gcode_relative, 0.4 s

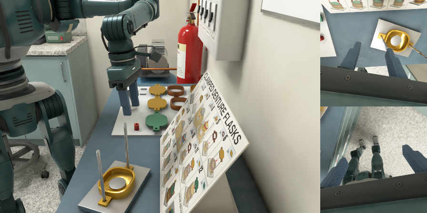R 378 -176 1225, 0 0 -100, 0 -100 0, 110. L 506 196 1047, 10 6 -99, 56 -83 1, 50. Base. Camera 1038 -150 1347, -69 58 -43, 65 76 0

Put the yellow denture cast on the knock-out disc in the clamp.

T2 G91 G1 X-34.2 Y87.0 Z-7.8 A3.4 B-5.4 C3.9 S50.2
